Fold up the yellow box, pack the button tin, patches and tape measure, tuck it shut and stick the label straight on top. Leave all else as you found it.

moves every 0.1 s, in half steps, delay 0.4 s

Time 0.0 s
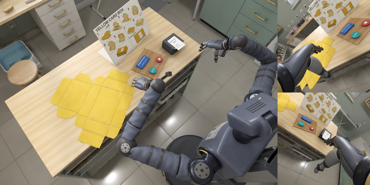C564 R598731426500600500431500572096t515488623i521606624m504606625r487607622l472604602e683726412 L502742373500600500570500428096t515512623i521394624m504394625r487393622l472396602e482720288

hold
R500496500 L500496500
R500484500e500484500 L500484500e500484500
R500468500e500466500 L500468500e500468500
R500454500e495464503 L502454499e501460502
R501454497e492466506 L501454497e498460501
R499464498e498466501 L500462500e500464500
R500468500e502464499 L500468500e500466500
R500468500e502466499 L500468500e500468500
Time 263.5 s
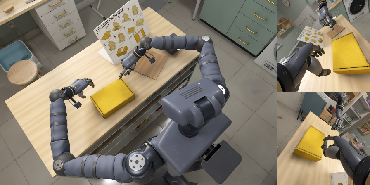C564 R477746403486599491415483449000t532578594i529610621m506540564r490537559l478538555e582702421 L420745370512598519448522418063t515492624i521415625m504415625r487414622l473412609e417712267

B463500500
B460500500
B467500500
B481500500
hold
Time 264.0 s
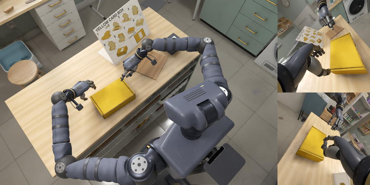C564 R483747397486599491415483449000t532578594i529610621m506540564r490537559l478538555e589702414 L426746364513598518448522418063t515492624i521415625m504415625r487414622l473412609e424712260

hold
hold
hold
hold
hold
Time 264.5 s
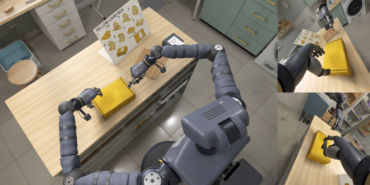C564 R489747389486599491415483449000t532578594i529610621m506540564r490537559l478538555e595702407 L432745357512598518448522418063t515492624i521415625m504415625r487414622l473412609e430712253

hold
hold
Re499516498
Re499536496
Re496546493
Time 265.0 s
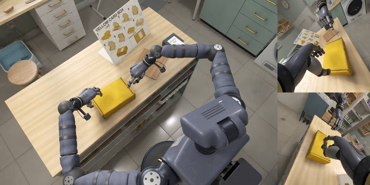C564 R490746389485599491415483449000t532578594i529610621m506540564r490537559l478538555e595702407 L433745356512598519448522418063t515492624i521415625m504415625r487414622l473412609e430712253

Re496552491
Re492554488
Re491554487
Re487552484
Re485554481
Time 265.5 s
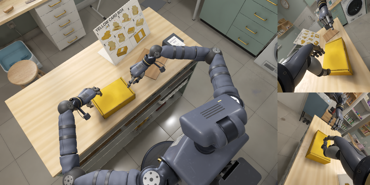C564 R490746389485599491416483449000t532578594i529610621m506540564r490537559l478538555e594711406 L433745356512598519448522418063t515492624i521415625m504415625r487414622l473412609e430712253

Re481554479
Re480552477
Re476550475
Re482536481
hold
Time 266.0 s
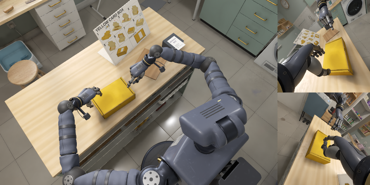C564 R490746389485599491415483449000t532578594i529610621m506540564r490537559l478538555e591726401 L433745356512598519448522418063t515492624i521415625m504415625r487414622l473412609e430712253

hold
R542506527502514513500
R584512557503530527500
R606514569504536531500
R605514567504536531500
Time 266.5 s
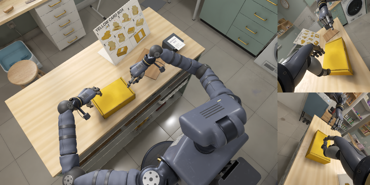C564 R490746389485599491415483449000t532578594i529610621m506540564r490537559l478538555e588733397 L433745356512598519448522418063t515492624i521415625m504415625r487414622l473412609e430712253

R599514566504536531500
R592516564505534530500
R589516561505532530500
R585514559504532528500
R586516561504532528500
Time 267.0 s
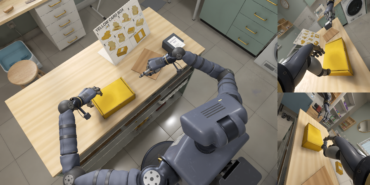C564 R515750407458591504411460477000t532578594i529610621m506540564r490537559l478538555e627735388 L433745356512598519448522418063t515492624i521415625m504415625r487414622l473412609e430712253

R591518565504534528500
R595518567503536529500
R597518567504536531500
R596520566504536531500e468582408
R594522565504536531500e456572426
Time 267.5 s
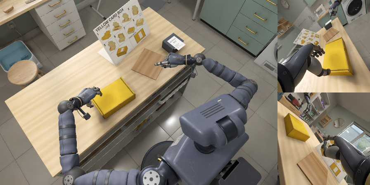C564 R538753424438575524423437500000t532578594i529610621m506540564r490537559l478538555e649739368 L433745356512597519448522418063t515492624i521415625m504415625r487414622l473412609e430712253

R594522565504536531500e443566442
R592520566504536531500e432560459
R586524568507536532500e418554478
R580532570509534535500e405548498
R545550561513524534500e393540523
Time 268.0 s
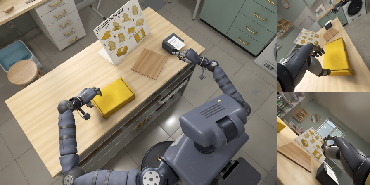C564 R565757443432554549448417520000t532578594i529610621m506540564r490537559l478538555e640760345 L433745356512598519448522418063t515492624i521415625m504415625r487414622l473412609e430712253

R500568550520512530500
R474570541522504526500
R477544523515502516500
hold
hold
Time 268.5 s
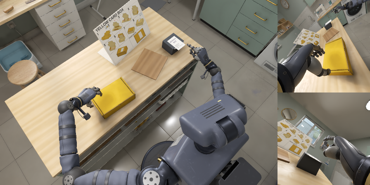C564 R581767461434527570481404519000t532578594i529610621m506540564r490537559l478538555e614771348 L433745356512598519448522418063t515492624i521415625m504415625r487414622l473412609e430712253

hold
R498500501
hold
Rt500499502m500500501
Rt499485515i498499501m500498512r500498504l500499501
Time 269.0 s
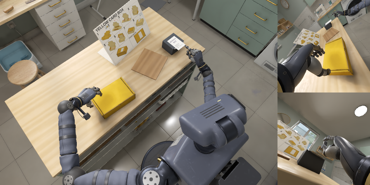C564 R578772464433517572488401512000t532578594i529610621m506540564r490537559l478538555e607770354 L433745356512597519448522418063t515492624i521415625m504415625r487414622l473412609e430712253

Rt494456530i495498502m499510540r500497524l502496514
Rt489431528i493497503m499541556r498526556l500506539
Rt487436514i495496503m498564544r497563555l495540550
Rt489457500i497497501m499553518r498563532l494571528
Rt493475495r500538506l495556506
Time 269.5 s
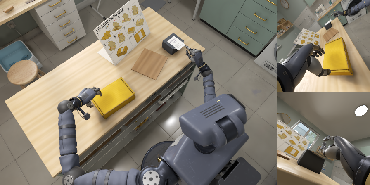C564 R578772464433517572488401512000t531561612i526609622m506538582r490534568l479535559e607770354 L433745356512598519448522418063t515492624i521415625m504415625r487414622l473412609e430712253

Rm500510499r500515498l497524495
Rr500510498l500505498
Rl499504498 Lt501500500i500499500
Lt517491501i501490499m500496501r500499500
Rl500502499 Lt542470495i502472494m500481501r500489500l499497499
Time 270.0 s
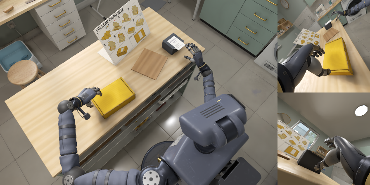C564 R578772464433517572488401512096t516490624i521606624m504604625r488600623l472600604e607770354 L433745356512598519448522418063t515492624i521415625m504415625r487414622l473412609e430712253

Lt553447478i504456482m500458494r498469495l495488495
Lt535432461i504459477m500449485r496453483l491475486
Lt497432455i503477484m500461482r496461482l490471479
Lt483456469i502490492m500480487r498480487l493481484
Lt487484490i501494494m500490491r499491491
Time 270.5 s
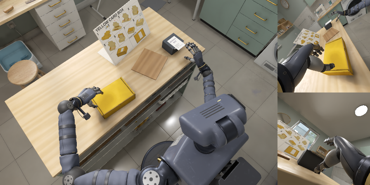C564 R578772464433517572488401512096t515487623i521606624m504607625r488607621l472604602e607770354 L433745356512598519448522418061t559463619i523385618m504392626r487399621l471407607e430712253

Lt494499502i501500500m500504503r500497496l499496496
Lt495508511i502509508m500550520r501524515l500506506
Lt489514515i503516513m501598499r505579514l506545518
Lt481519515i502523515m501592456r507599473l515579497
Lt480514508i501518509m500551443r505567443l515570461
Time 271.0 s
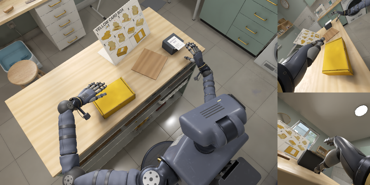C564 R578772464433517572488401512096t515487623i521606624m504607625r488607621l472604602e607770354 L433745356512598519448522418028t559399576i526360602m504352607r483358600l461378587e430712253

Lt486509504i500509503r502521448l519530452
Lt494504500i500504501m500501489l505505475
Lt499503501i500498498m500500493l500500493
R498500501t500504501i500492501m500496500r500496500l500497502 Lt500501500m500499495l500499497
R491500508t500512502i500484502m500488500r500488500l500491505 Lt500501501i501495497
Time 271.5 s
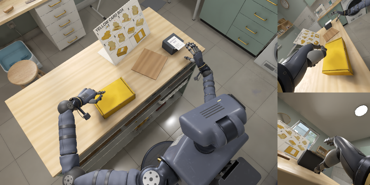C564 R578772464433517572488401512096t515487623i521606624m504607625r488607621l472604602e607770354 L433745356512598519448522418000t534419594i528392623m505461571r490462565l479463564e430712253

R483500518t500513501i500486501m500488500r500488500 Lt499500500i501496497l500500498
R479500523t500513500i500488500m500488500r500488500l500491504 Li501496497
R478500524t500510500i500490500m500488500r500488500l501490503
R477500523t500512500i500489500m500488500r500488500l501490502
R478500522t500513500i500489500m500488500r500488500l500487501
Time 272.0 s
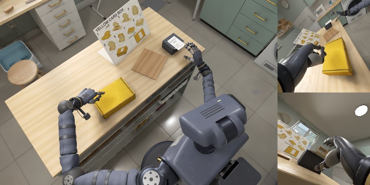C564 R576772466433517572488401512080t515498625i521591626m504596625r488596622l472597606e605770356 L433745356512598519448522418000t533422595i528394624m505460564r490462559l478462555e430712253

R479500523t500510500i500488500m500488500r500488500l500488500
R481500522t500509500i500487500m500488500r500488500l500489500
R489500512t500509500i500494500m500488500r500488500l500490500
R497500502t500510500i500493500m500493500r500493500l500491500
Rt500509500m500494500r500495500l500495500
